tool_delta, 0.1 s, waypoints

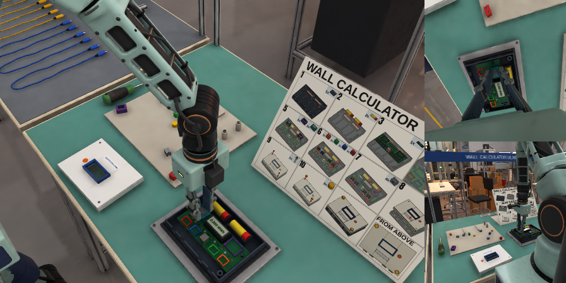R -24 732 493, 0 100 0, 76 1 65, 21. Base. Camera 790, 0 73 68, 100 0 0

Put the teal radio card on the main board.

R500500504499500501490 B500500500
